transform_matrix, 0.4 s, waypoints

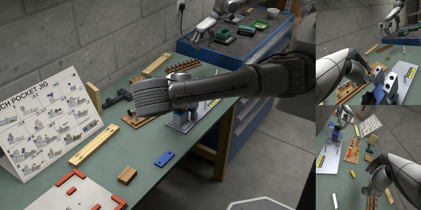R 607 -308 1057, 0 0 -100, 58 82 0, 51, tips 13 17 134, 25 85 136, 7 85 135, -11 44 71. L 528 58 1012, 2 -42 -91, -83 50 -24, 2, tips 17 -38 134, 18 -63 135, 7 -49 68, -11 -47 60. Base. Camera -49 1101 1806, 45 -67 -59, -83 -55 0
right matrix: -0.817 0.577 -0.004 0.607 0.577 0.817 0.000 -0.308 0.003 -0.002 -1.000 1.057; gripper: 0.051; thumb: 0.013 0.017 0.134; index: 0.025 0.085 0.136; middle: 0.007 0.085 0.135; ring: -0.011 0.044 0.071
left matrix: -0.555 -0.832 0.018 0.528 -0.761 0.498 -0.415 0.058 0.337 -0.244 -0.910 1.012; gripper: 0.002; thumb: 0.017 -0.038 0.134; index: 0.018 -0.063 0.135; middle: 0.007 -0.049 0.068; ring: -0.011 -0.047 0.060
base: 0.000 0.000 0.000

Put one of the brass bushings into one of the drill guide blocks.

right thumb: 0.013 0.016 0.134
left matrix: -0.554 -0.833 0.016 0.527 -0.761 0.498 -0.414 0.053 0.337 -0.242 -0.910 1.000; gripper: 0.000; thumb: 0.021 -0.065 0.123; index: 0.022 -0.036 0.123; middle: 0.007 -0.048 0.067
